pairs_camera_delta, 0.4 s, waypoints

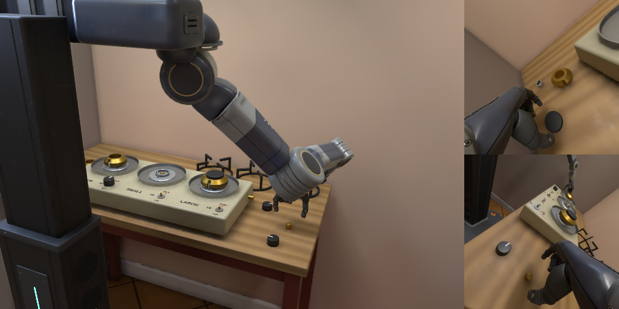R 178 174 1119, -3 92 38, -93 -16 32, 46, tips 15 5 125, 15 89 125, 6 44 74, -10 40 66, -22 39 59. L -707 23 1434, -4 93 37, -37 33 -87, 41, tips 15 -8 124, 15 -85 125, 6 -44 75, -10 -40 66, -22 -39 60. Base. Camera 637, 3 -93 -37

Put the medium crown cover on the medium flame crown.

R: position x=+0 y=+0 z=+0 grip=+1 thumb thumb_x=+0 thumb_y=+0 thumb_z=+0 index index_x=+0 index_y=+0 index_z=+0 middle middle_x=+0 middle_y=+0 middle_z=+0 ring ring_x=+0 ring_y=+0 ring_z=+0 little little_x=+0 little_y=+0 little_z=+0 | L: position x=-2 y=+39 z=+15 rotation rx=+0.2 ry=-0.2 rz=-0.8 grip=-3 thumb thumb_x=+0 thumb_y=-2 thumb_z=+0 index index_x=+0 index_y=+2 index_z=+0 middle middle_x=+0 middle_y=+0 middle_z=+0 ring ring_x=+0 ring_y=+0 ring_z=+0 little little_x=+0 little_y=+1 little_z=+0 | base forward=+0 left=+0 turn_left=+0.0
